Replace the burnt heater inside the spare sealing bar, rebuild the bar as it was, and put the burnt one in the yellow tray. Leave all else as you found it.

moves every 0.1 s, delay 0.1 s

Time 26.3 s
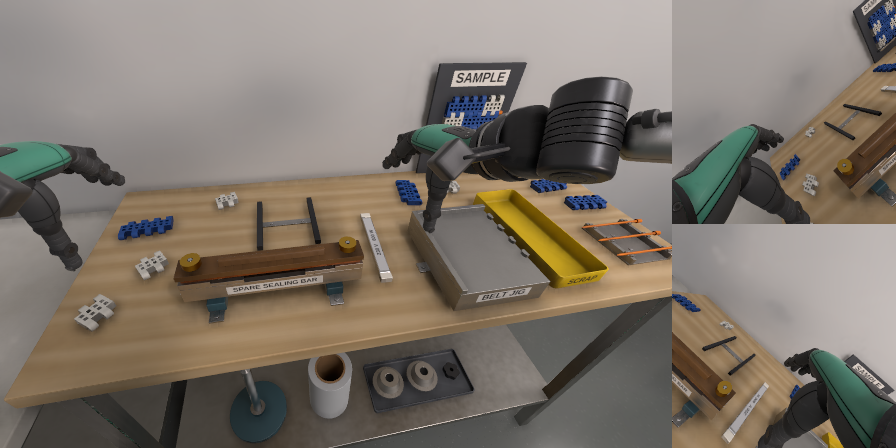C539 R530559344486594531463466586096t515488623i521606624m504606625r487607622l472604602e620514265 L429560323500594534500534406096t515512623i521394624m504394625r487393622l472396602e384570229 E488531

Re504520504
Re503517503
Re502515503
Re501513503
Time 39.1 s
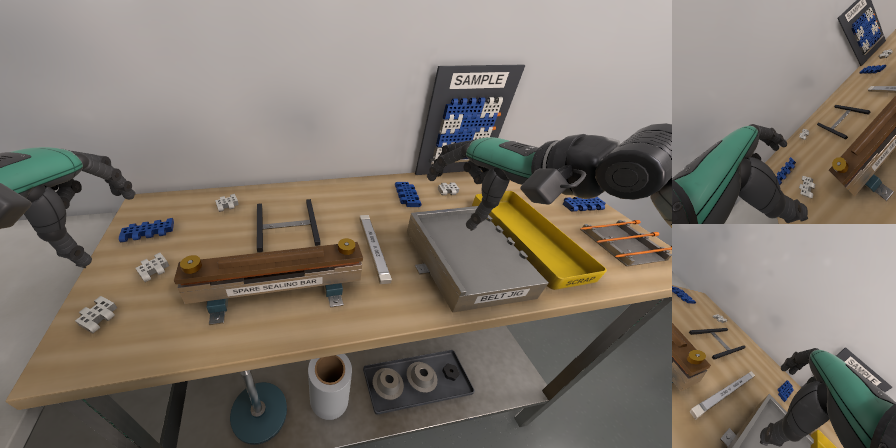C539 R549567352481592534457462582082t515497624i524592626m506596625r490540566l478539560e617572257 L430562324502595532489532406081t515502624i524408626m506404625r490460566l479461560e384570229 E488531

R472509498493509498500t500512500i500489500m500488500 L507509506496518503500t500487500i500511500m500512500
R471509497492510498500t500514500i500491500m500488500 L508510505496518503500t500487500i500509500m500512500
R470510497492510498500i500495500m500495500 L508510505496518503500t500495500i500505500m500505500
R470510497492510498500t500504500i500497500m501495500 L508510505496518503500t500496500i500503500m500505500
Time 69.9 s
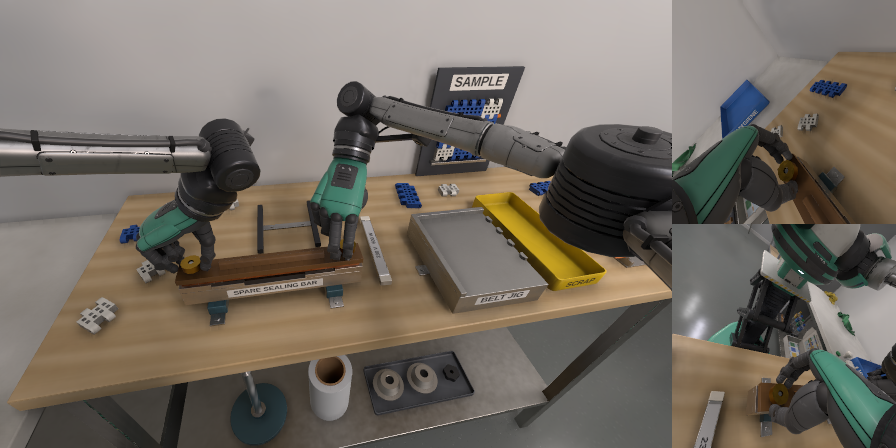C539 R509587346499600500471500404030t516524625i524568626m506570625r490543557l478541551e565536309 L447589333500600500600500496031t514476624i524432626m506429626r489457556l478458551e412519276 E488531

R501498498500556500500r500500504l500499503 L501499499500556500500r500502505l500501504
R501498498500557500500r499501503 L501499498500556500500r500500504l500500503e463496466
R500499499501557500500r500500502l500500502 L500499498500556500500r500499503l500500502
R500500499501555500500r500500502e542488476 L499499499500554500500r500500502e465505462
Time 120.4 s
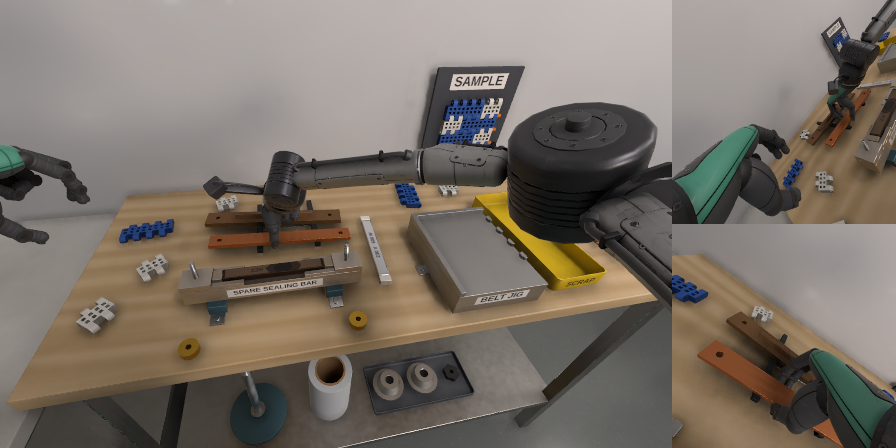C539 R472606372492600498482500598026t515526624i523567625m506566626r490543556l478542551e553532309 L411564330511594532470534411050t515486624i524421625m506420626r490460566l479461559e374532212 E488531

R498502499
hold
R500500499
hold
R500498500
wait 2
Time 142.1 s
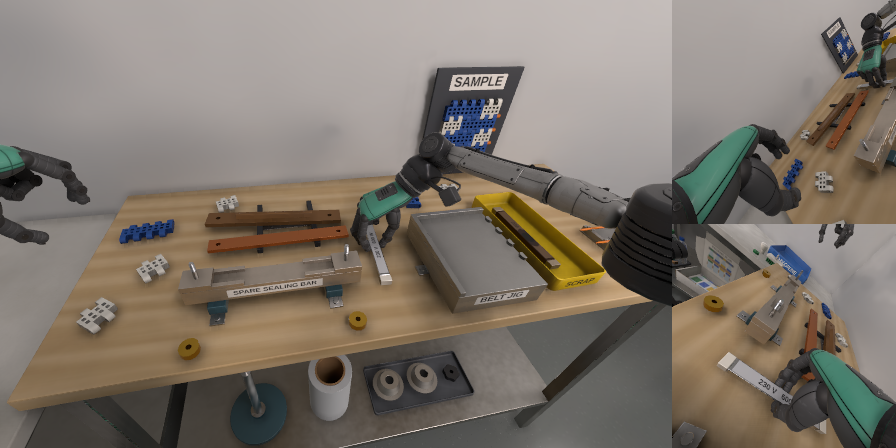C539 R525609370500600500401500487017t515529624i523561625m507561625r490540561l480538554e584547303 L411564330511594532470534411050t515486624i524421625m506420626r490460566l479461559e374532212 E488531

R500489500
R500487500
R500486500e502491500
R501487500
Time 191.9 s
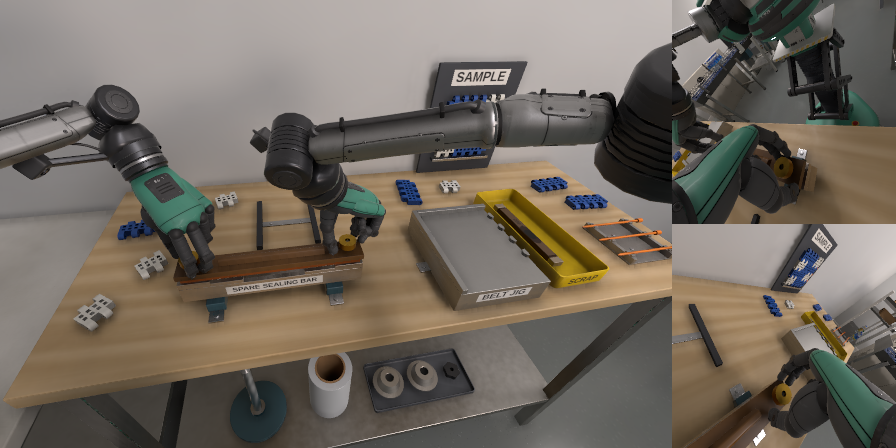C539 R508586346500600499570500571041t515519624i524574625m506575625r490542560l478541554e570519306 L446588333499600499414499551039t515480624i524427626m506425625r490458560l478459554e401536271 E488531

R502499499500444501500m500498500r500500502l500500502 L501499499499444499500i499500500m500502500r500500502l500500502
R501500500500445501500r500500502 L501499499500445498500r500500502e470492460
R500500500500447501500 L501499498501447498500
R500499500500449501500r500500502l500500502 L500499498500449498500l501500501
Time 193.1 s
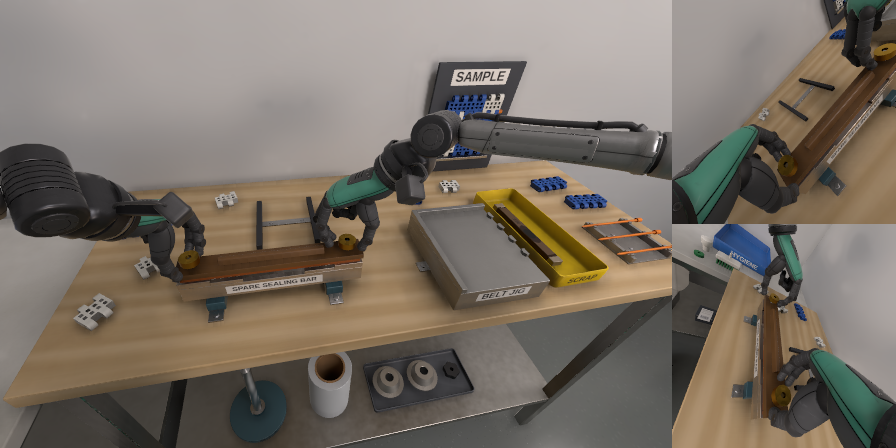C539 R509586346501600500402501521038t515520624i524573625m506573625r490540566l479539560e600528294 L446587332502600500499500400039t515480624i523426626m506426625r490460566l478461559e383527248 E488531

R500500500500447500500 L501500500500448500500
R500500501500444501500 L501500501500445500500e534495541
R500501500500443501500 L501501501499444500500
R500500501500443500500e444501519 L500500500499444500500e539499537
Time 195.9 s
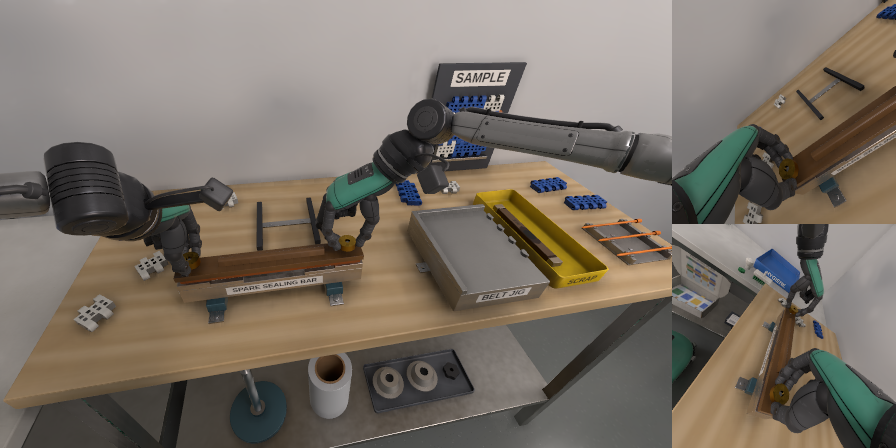C539 R509586346501600501400501510022t515527624i524564625m506564625r491540560l479540554e598529295 L446587332499600499511500401021t514472623i524435626m506438624r490460562l479460556e387520252 E488531

R500499499500542501500r499501498l500501498 L500500498500541499500t502488497i498515496m499509497r500500497l500500498
R500500499500541500500e496476497 L500500497500540499500
R500500499499541499500e490480502 L499500497499540500500t503487497r500499498l500499498
R500500499500542499500r500502499l500501499 L499500498499540500500e500522507
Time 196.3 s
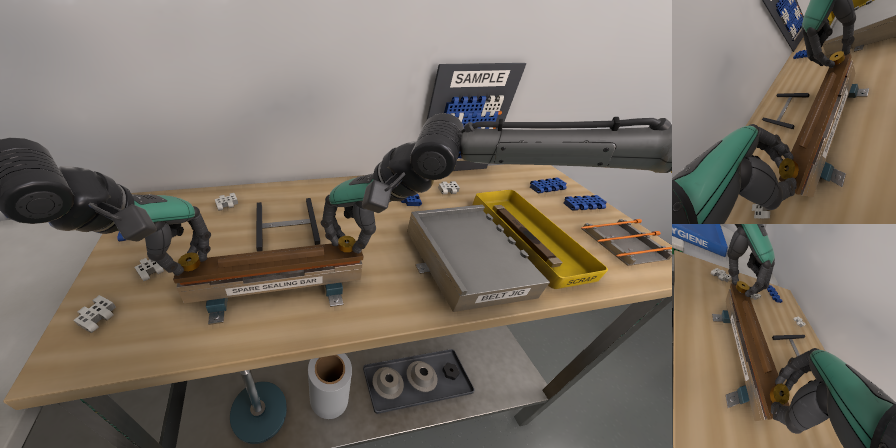C539 R509586346500600500425500566022t515528624i524564625m506564625r490540557l479540552e601521292 L446588333499600501451500413020t514471623i525435626m506438625r491460559l479460553e383523246 E488531

R500500499500547499500 L499500498499544500500
R500500500500552499500 L499500497499549500500r499499498l500499499
R500500500500555499500e458489520 L499501497498553500500
R500500500500556498500 L498501497498555500500
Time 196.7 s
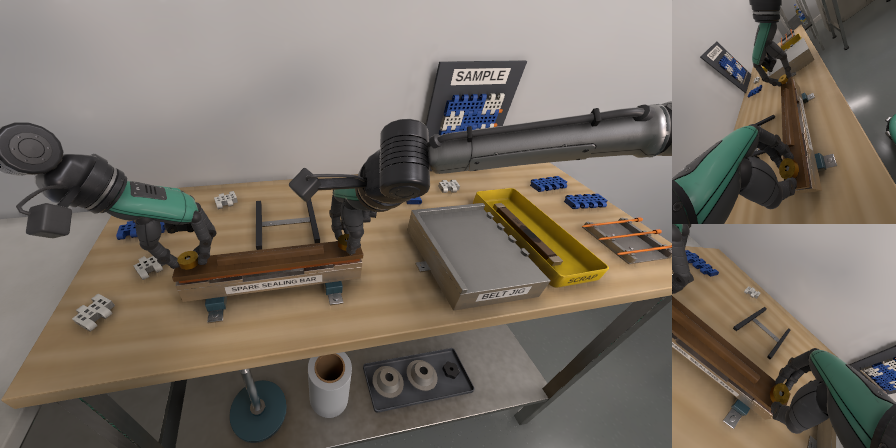C539 R509585346499600500481500598022t515528624i524564625m506565625r490542556l478541551e592514295 L446587333499600502409500459020t515471624i525435627m506438625r490459557l478459552e385531251 E488531

R500500501500557498500e448494519 L498500497498556501500t504488496i497515495r500498499
R500499501500558498500 L498500497498556501500
R500499500499558498500e451504513 L498500497498556501500e542499538
R500499500499557499500 L497500498499555501500
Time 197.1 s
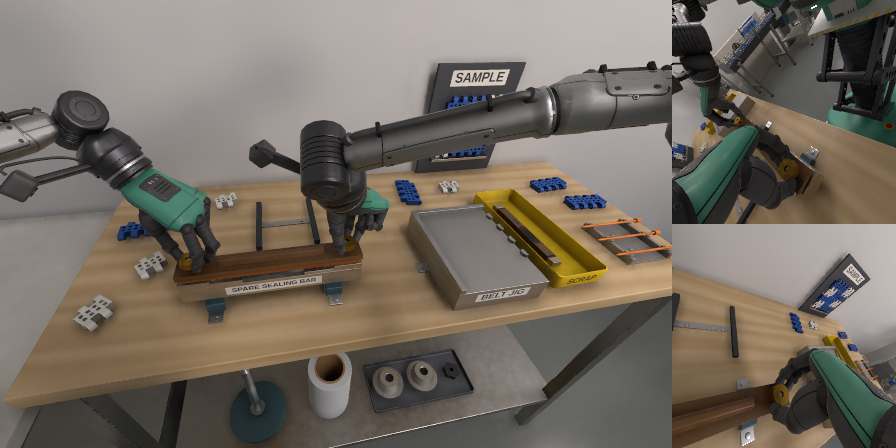C539 R509586346499600500558500581022t515526624i524563624m506563625r490542556l478541551e573513303 L447587333500600502407499537020t514472624i524436626m506438625r490457556l478458551e397535267 E488531

R499499500500541499500 L497499498499539501500t506486497
R499499500499519499500t504518496m500494498r500501499 L497499499498518501500
R499499500499505499500 L496499499
hold
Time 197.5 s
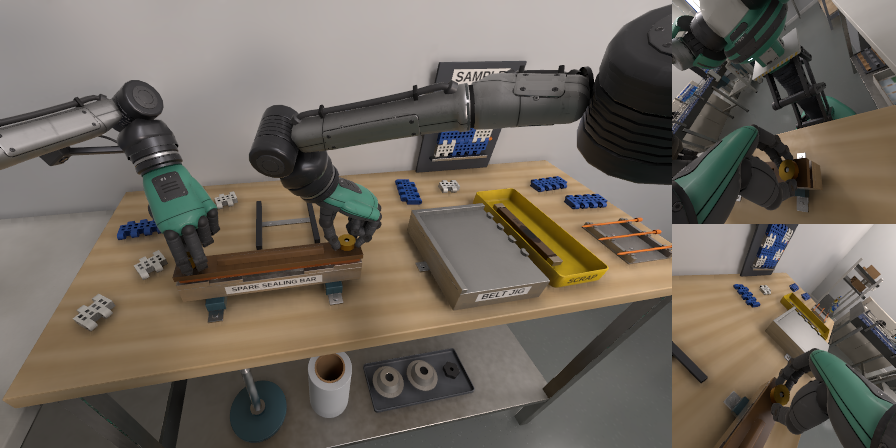C539 R509585346499600500593500537022t514527624i524563624m506564625r490542556l478541551e561515306 L447587333501600501440500580020t514473624i524436626m506439625r490457556l478458551e409534277 E488531

L499500500500500500500
R500499500
hold
hold
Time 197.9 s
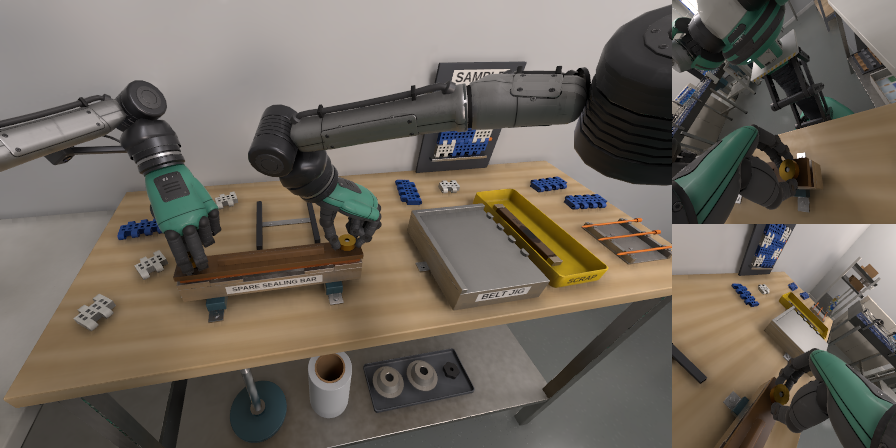C539 R509585346500600500593500537022t514527624i524564625m506564625r490543556l478541551e561515306 L448587333502600502441500581020t515473624i524436626m506440625r490457556l478458551e410535277 E488531

hold
L500500500500500500500
hold
hold
hold
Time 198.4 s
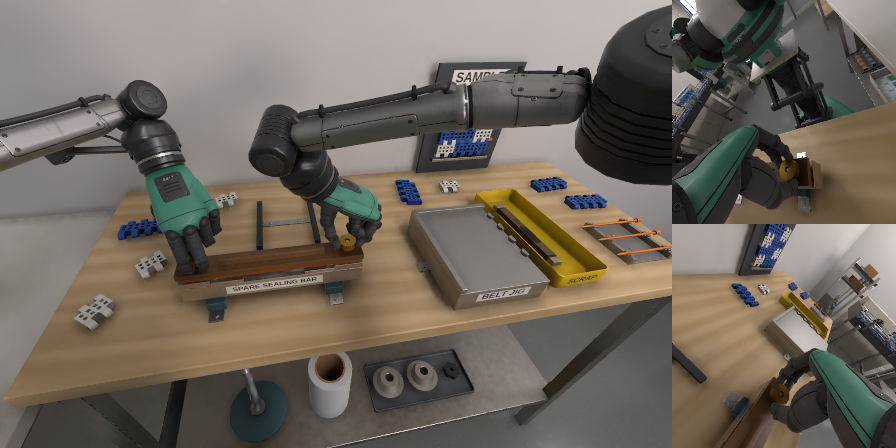C539 R509585346500600500593500537022t514527624i524564625m506564625r490543556l478541551e561515306 L448587333502600502442499581020t516473624i525436626m506440625r490457556l478458551e410535277 E488531

L500500500500500500500
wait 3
Rt503512497i499496499m500495498 L497500500499499501500t503489497i498509497m500504498
Rt501504500i500499500m500498500 L495499499498498502500t501497499i499503499m500501499
Rt500499500i500501500m500501500 Lt500501500i500499500m500499500
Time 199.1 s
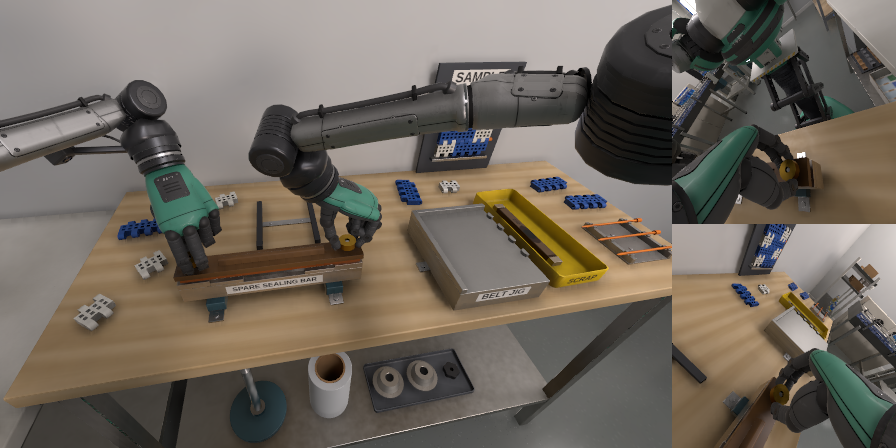C539 R509585346500600500593500537022t514527624i524564625m506564625r490543556l478541551e561515306 L448587333502600502442499581020t515473624i524436626m506440625r490457556l478458551e410535277 E488531

Rt500499500i500502500m500502500 Lt501502500i500499500m500499500
Rt500499499i500503500m500503500 Lt501502500i500498500m500499500
R499500499499496500500t501499499i500503500m500503500 L497500499499496500500t501503500i500498500m500499500
R499500499499477500500t501496499i500507500m500507500r500499502l500499501 L498500499500477500500t500506500i500492499m500493499r500501502l500501501
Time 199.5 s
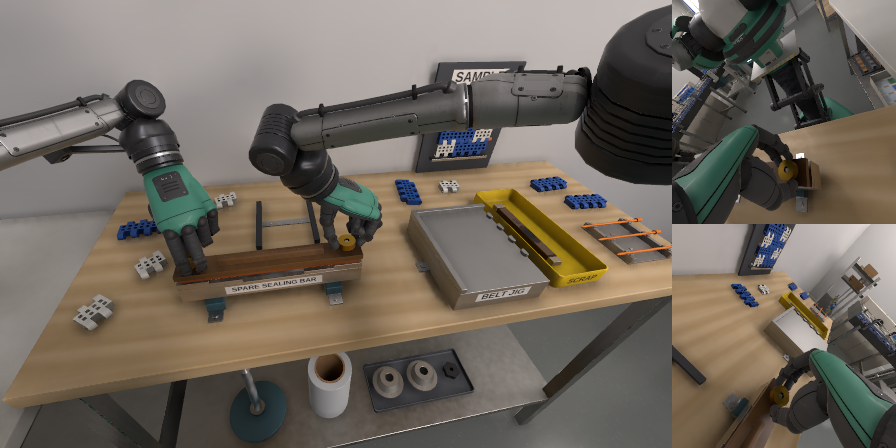C539 R509585346500600500593500537027t514524625i524565625m506566625r490543556l478541551e561515306 L447587333500600501441500580025t515475624i524434626m505437625r490457556l478458551e410535277 E488531

R500500499500457500500t501496500r500498504l500499503e530490493 L498500499500457500500m501489499r500502504l501502503e465501475
R500499499500446500500m500505500r500498507l500498506 L498500499500446499500t500503500m501489499r500503505l501503504
R500499498500444501500i500502501e547494486 L499499498500443499500m501494500r500501506l501501505e458497460
R501500498500444501500 L500499498500442499500t500499500i499500500m500500501
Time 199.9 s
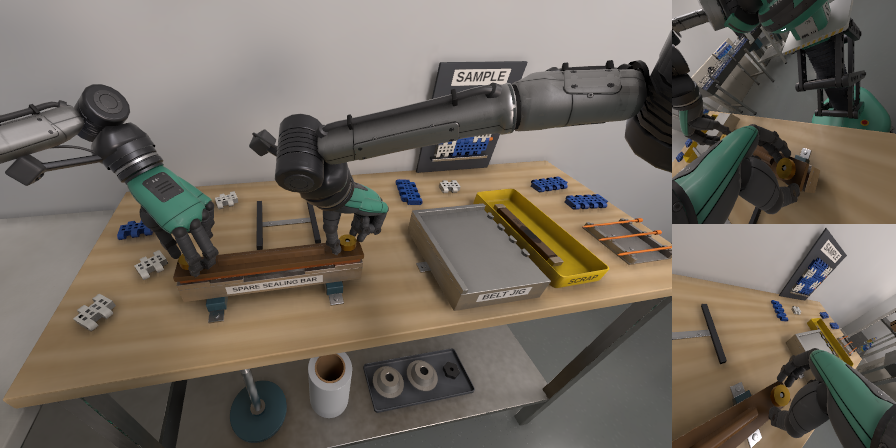C539 R509585346500600500562500578037t515520624i524572625m506572625r490541559l478540554e572513304 L446587333499600501409499541039t515480624i524427625m506427624r490459559l479460554e399535268 E488531

R501499499500444501500t500501500r500500502l501500502 L501499499500443499500r500500504l500500503
R501500499500447501500r500500502e544509481 L501499500501446498500e475489463
R500500500500450501500l501500502 L501499499501449498500r500500502l500500502
R500499500500453501500r500500502l500500502 L500498499501453498500
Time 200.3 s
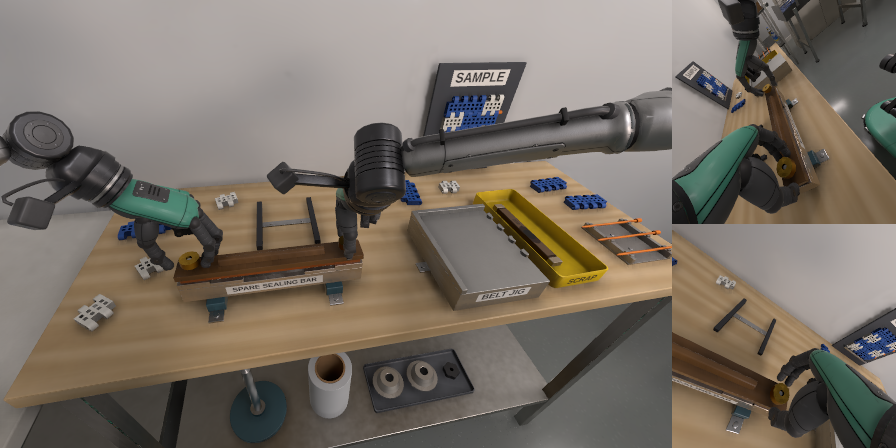C539 R509586346501600500487500599038t515520624i524573626m506573625r490541564l479539557e591515297 L446588332498600500407498462038t515480624i523427625m506426625r490460565l479461558e385532252 E488531

R500499500500456501500 L501499499500456499500r500500501
R501499501500458501500e512508493 L501499499500458499500
R501500502500459501500 L501500499500459499500
R500500502499460501500 L501499500500460500500
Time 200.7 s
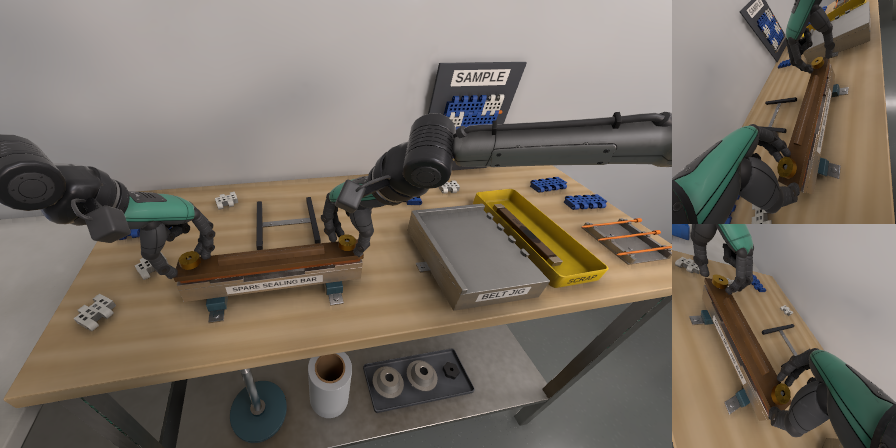C539 R509586346501600500429501570038t515521624i524573626m506573625r490541565l479539559e600519292 L446587332499600499449499414038t515480624i523427625m506426625r490460566l479461559e382527246 E488531

R500500501499459501500 L501500501500459500500
R500499501500456501500 L500499501500456500500
R500500501500454501500 L500500501500453500500
R500500500500450501500 L501500501500450500500e525492534
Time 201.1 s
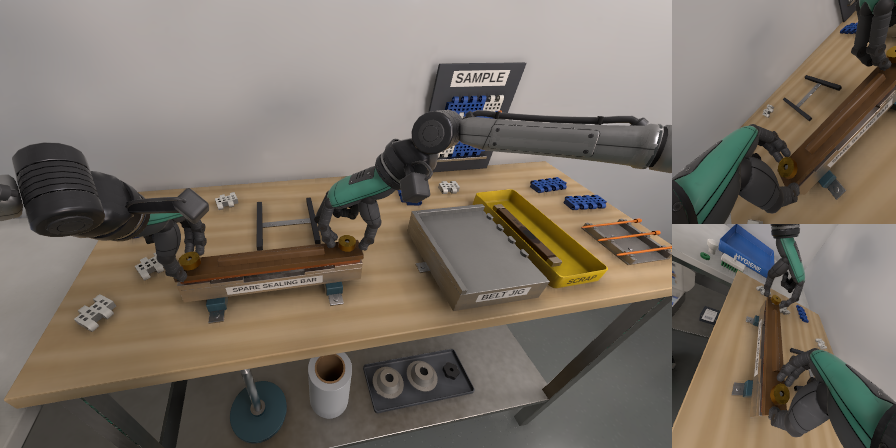C539 R509586346501600500402501518038t515521624i524573626m506573625r490541566l479539559e599526295 L446587332500600499507499400038t515480624i523427625m506426625r490460566l479461559e385525251 E488531

R499500500500446501500 L501500501500446500500
R499500501500444500500e453508524 L500500500499444500500e537496539
R499500501500443500500 L500500500499443500500
R500499500501443500500e444502518 L500499500499443500500e539501534
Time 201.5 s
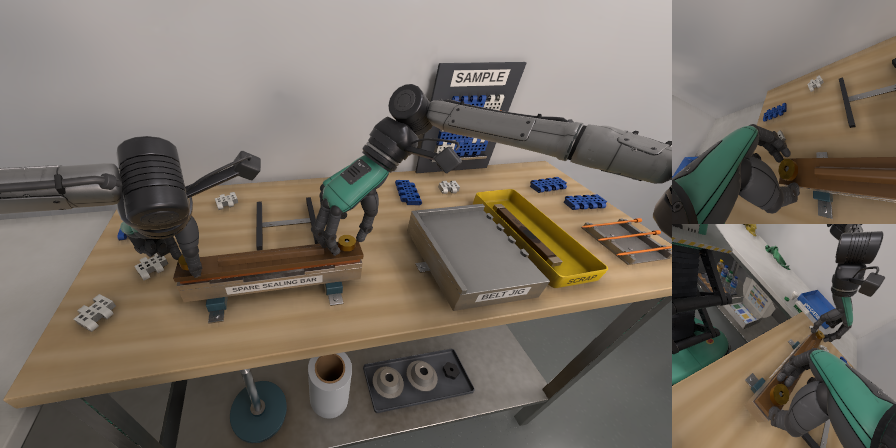C539 R509586346500600500416500445038t515521624i524573626m506573625r490541566l479539559e584532303 L446587332501600500574499432038t515480624i523427625m506426625r490460566l479461559e397522265 E488531

R500500500501444500500 L501500499499445500500e541490527
R500499500501462499500 L501500499499462501500e532485517
R500500499500484498500 L501499499499483501500
hold
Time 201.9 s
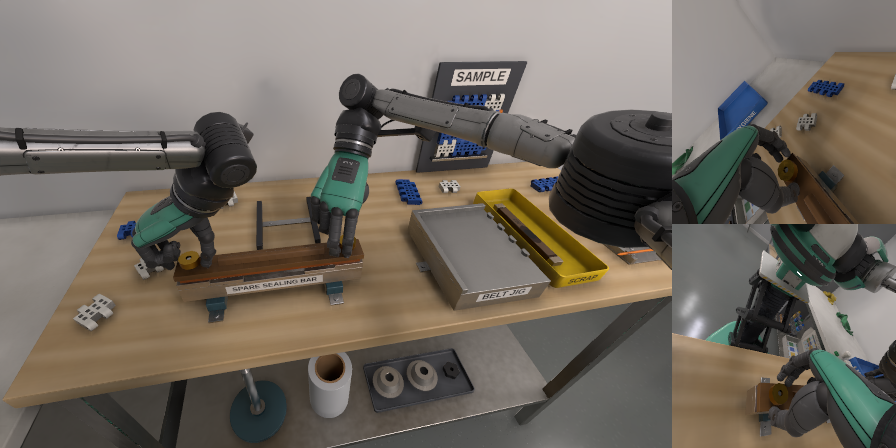C539 R509586346498600500474499404038t515521624i524573626m506573625r490541566l479539559e565533309 L447587332500600500600500498038t515480624i523427625m506426625r490460566l479461559e412519275 E488531

hold
Rt500501500i500497500m500498500 L500499500i500501500m500502500
R500500500501499500500t500504500i500494500m500495500 Lt500496500i500504500m500505500e501495499
Ri500494500m500495500 Le503491499
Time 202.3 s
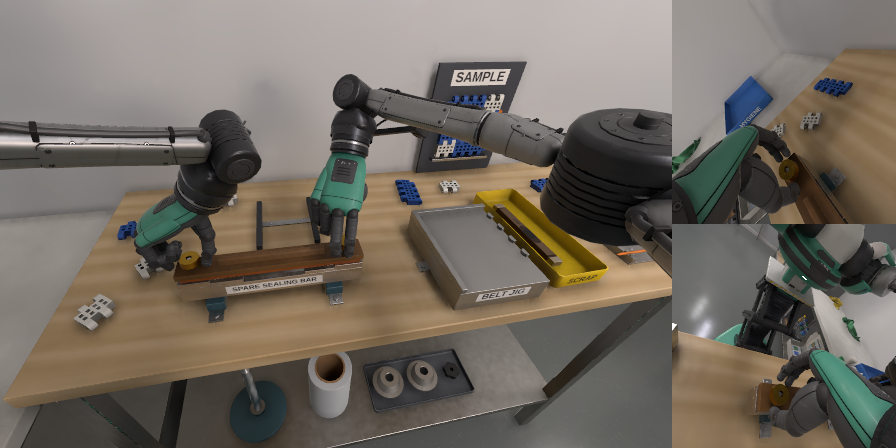C539 R509586346500600500476500403038t515521624i524573626m506573625r490541566l479539559e563533309 L447587332500600500600500501038t515480624i523427625m506426625r490460566l479461559e413519276 E488531

R501499500500500500500t500504500i500494500m500495500 Li500504500m500505500
Rt500504500i500494500m500495500 Lt500497500i500504500m500505500
Ri500494500m500495500 L500499500t499497500i500504500m500505500
Rt500501500i500498499m500495500 Lt499497500i500504500m500505500
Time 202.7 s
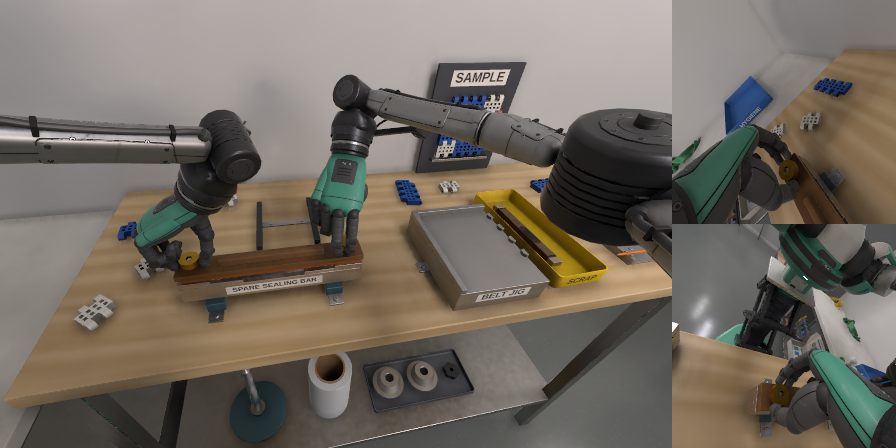C539 R509586346500600500477500403026t515525624i524565626m506567625r490541566l479539559e563533309 L447587332500600500600500501029t516476624i523432625m506433625r490460566l479461559e414517276 E488531

R500500500500504500500t500502500i499496499m500499500 L500499500500504500500t500501500i500504500m500505500
R500500500500523500500t500509498i499493498m500496498r500500499l500500499 L500500500500523500500i500504500m500501500
R500500500500544500500t501516496i498490497m499494497r500500497l501500497e543499492 L500500500500543500500t500497500i500501500m500502499e474491480
R501500500500554500500t502517495i498489497m499492496 L500500499500554500500t501490498i500503499m500504498r500500499l500500499
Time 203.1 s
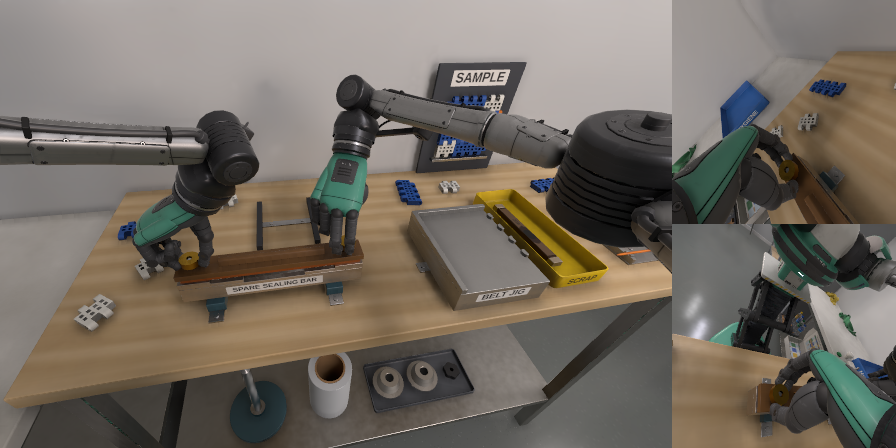C539 R509586346500600500465500406024t515526624i524564626m506565626r490541565l479539559e567533308 L447587332500600499599500488025t515476624i524435626m506437626r490460566l479461559e412516274 E488531

R501500500500557500500t502517495i498489497m499492497r500500497 L501499499500556500500t501484496i499506498m500507497r500500497l501500497
R500499500500557500500r500500497l501500498e552492477 L500500499500556500500t501483495i499509497m500508496
R500499500500557500500l500500498 L500500499500555500500i499511497m500510496r500500497
R500500500500553501500r500500497l500500498 L500499499500552500500t500485496r500500497l500500498e468509464
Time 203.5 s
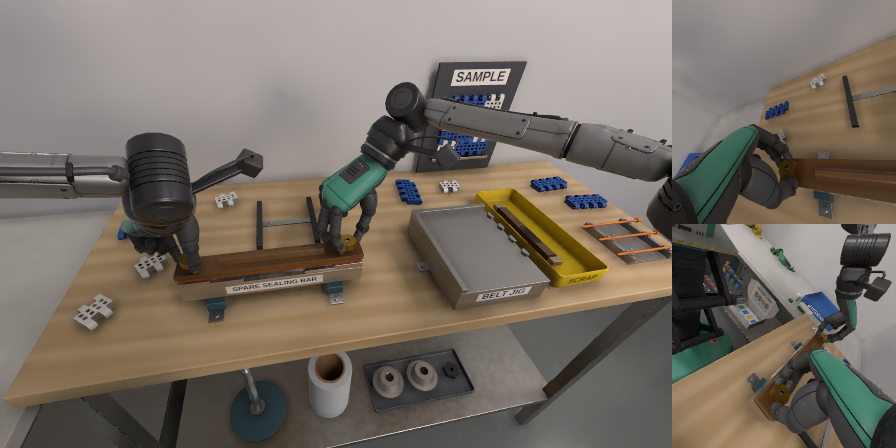C539 R509586346501600500408501460021t514527624i524563626m506564625r490541562l479539556e588531301 L446587332500600499561500421021t516472624i524435626m506438625r490460563l479461557e396515262 E488531

R501500500501550501500m500492497r499500497l500500498e526480480 L500499499500549499500i498511497l500500498
R501500500501546500500 L500499498500545499500r500500497l500500498
R501500499500542500500r500501497l500501498 L500500498500542499500r500500497l500499498e488507481
R501500499500539500500 L500500498500540500500
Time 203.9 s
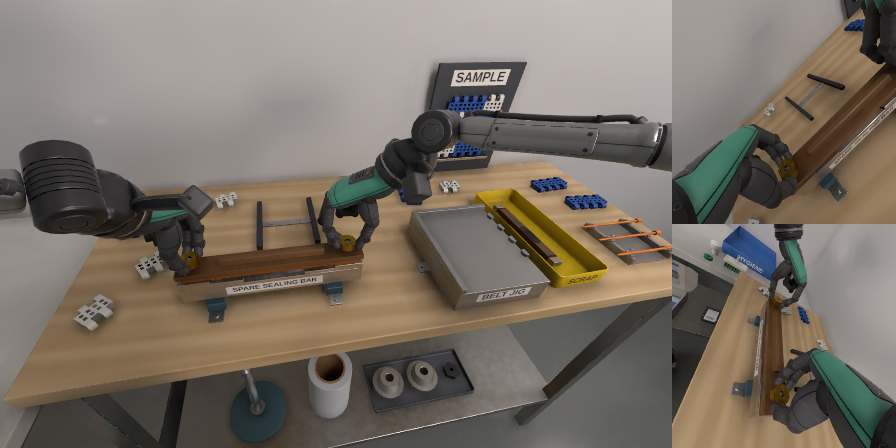C539 R509586346501600500405501531021t514527624i524563626m506564625r490540559l479539554e600524293 L446587332499600499494499400021t516471624i524434626m506437626r490460560l479460555e386519249 E488531

R501500499500539500500e500492498 L500499498500539500500t501487497r500499497l500499498
R501500499500540499500t503517496r499501499l500501499e496502504 L500499499500539499500
R501500499500542499500 L500500499499540499500e498525505
R501500499500546499500 L499500498499543500500r499499499l500499499e501535512
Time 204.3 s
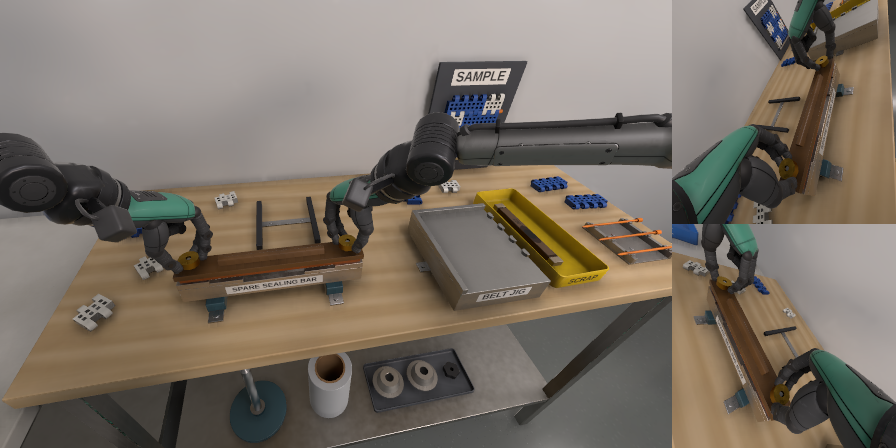C539 R509585346500600500437500577021t514527624i524563626m506564625r490541557l479541552e600520292 L446587332499600501440500420021t515471624i524434626m506437626r490459557l478459552e383522246 E488531

R501500500500549499500 L499500498499548500500
R501500500500553499500 L499500498499552500500
R501500500500556499500e455493521 L499500498498555500500r500498499
R501500500500557499500 L499500498498556501500
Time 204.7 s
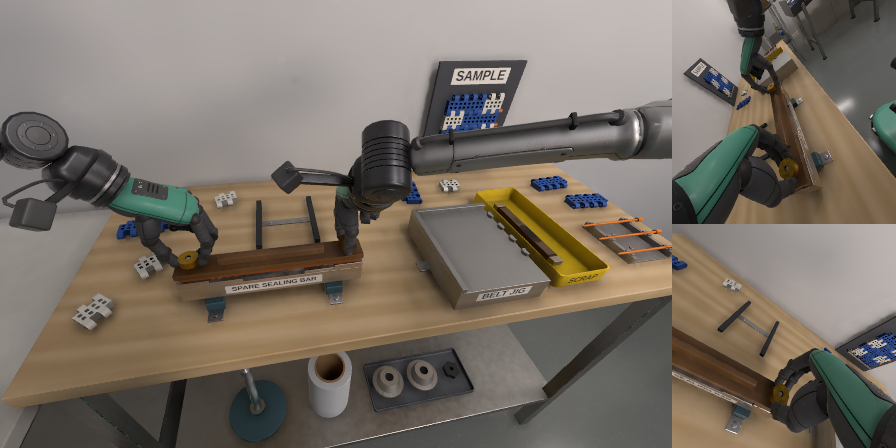C540 R509585346500600500501500600021t515527624i524563626m506564625r490542556l478541551e589517298 L447587333499600502403500476021t516471624i524434626m506437626r490458556l478458551e387533254 E488531

R500500500500557499500e450499517 L499500498498557501500
R500500500500557499500 L499500498498557501500e543498539
R500500500500556499500e454503509 L498500498498556501500
R500500499500540499500e467499504 L498499498498540501500
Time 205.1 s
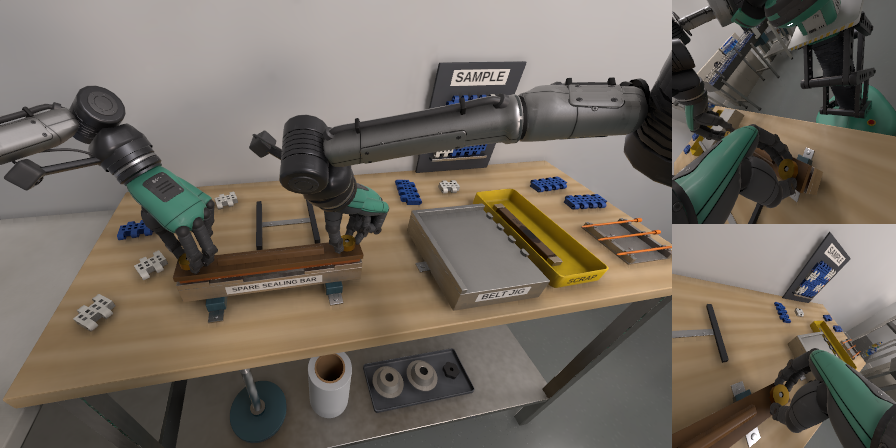C539 R509585346499600500574500567021t515526625i524562626m506563625r490542556l478541551e569517305 L447587333500600502416499554021t514472624i523435626m506437626r490457556l478458551e402535271 E488531

R500499499500518499500 L498499499498518501500
hold
hold
L500500500500500500500
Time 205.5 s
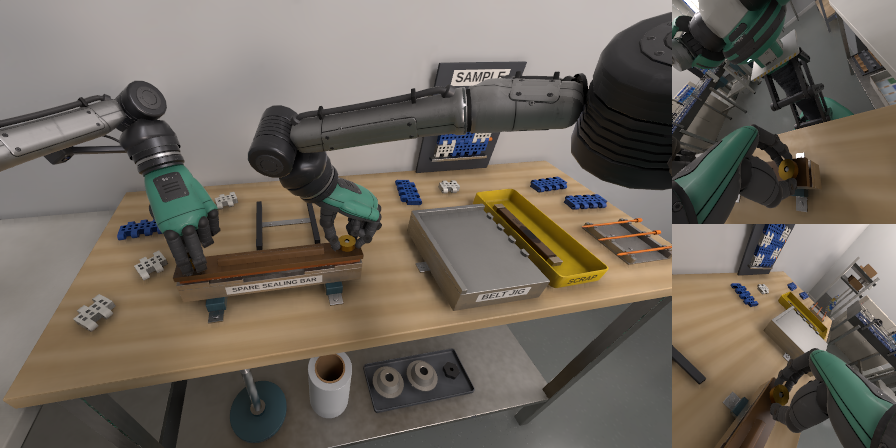C539 R509586346500600500593500536021t515526625i524562626m506563625r490542556l478541551e561517306 L447587333500600501441500580021t514472624i523435626m506437625r490457556l478458551e410534277 E488531

hold
L499499499
Lt502485496
hold
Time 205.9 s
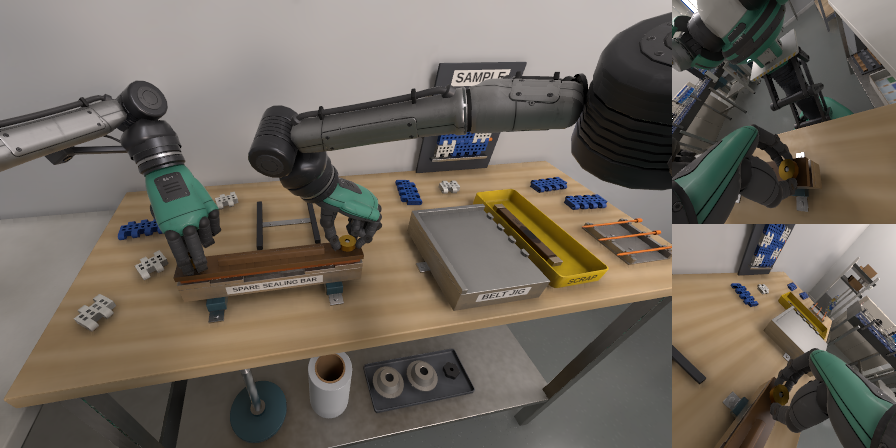C539 R509586346500600500593500537021t515526625i524562626m506563625r490542556l478541551e561517307 L447587333501600501441499581021t515472624i523435626m506438625r490457556l478458551e410534277 E488531

Rt503518495r500501499l500501499 L500500500500500500500
hold
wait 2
Rt502511497i499494498m500496498 L498499499499499500500t501491498i499506499m500506498
Rt500502500i500499500m500499500 L497499499498499501500t500498500i500501500m500501500
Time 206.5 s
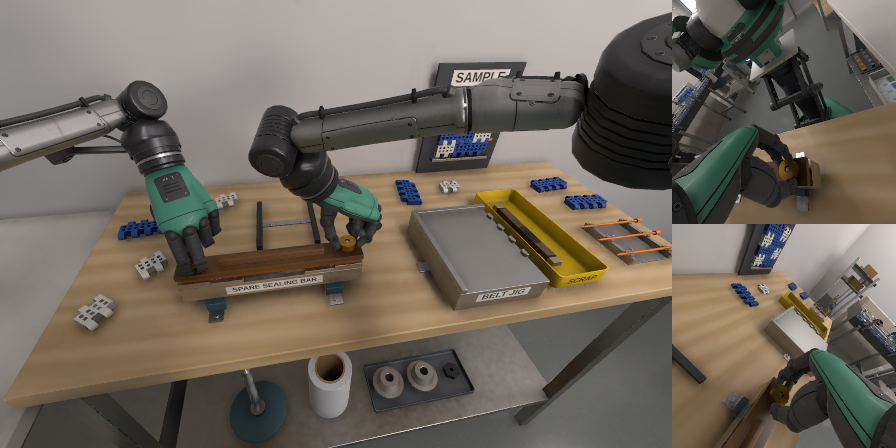C539 R509586346500600500593500537021t515527625i524562626m506563625r490543555l478542551e561517307 L447587333501600502441499581021t515472624i524435626m506438625r490457556l478458551e410534277 E488531

Rt500499500i500501500m500501500 Lt500501500i500499500m500499500
Rt500499500i500502500m500502500 Lt500502500i500499500m500499500
Rt500499500i500502500m500502500 Lt501502500i500498500m500499500
R499500500500496500500t500498500i500503500m500503500 L498500498499495500500t501503500i500498500m500498500
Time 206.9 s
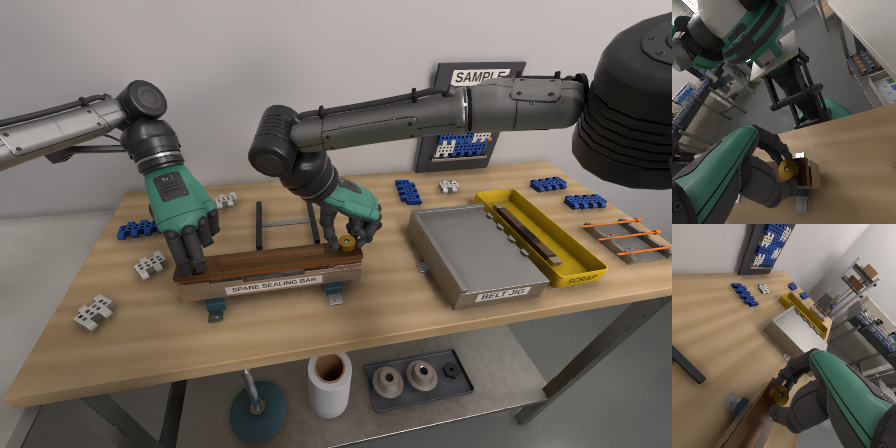C539 R509586346500600500593500537025t515524625i525564626m506565625r490543555l478542551e561517306 L447587333500600501441499581024t514474625i524433626m506436626r490457556l478458551e410534277 E488531

R500500500500477500500t500494500i499509500m500507500r500498502l500499501 L498500499499476500500t500507500i500493499m500491499r500502502l500501502
R500500500500457500500m500507500r500498506l501498505 L498500499500456500500t500505500i500494500m500490499r500501504l501502503e465501475
R500499499500446501500t500498500r500500505l501497505 L499499498500445499500i500496500m500491499r500502507l501502506
R500499498500444501500r500499504l501498505e547494486 L500499497500443498500m500498500l500500504e458497462
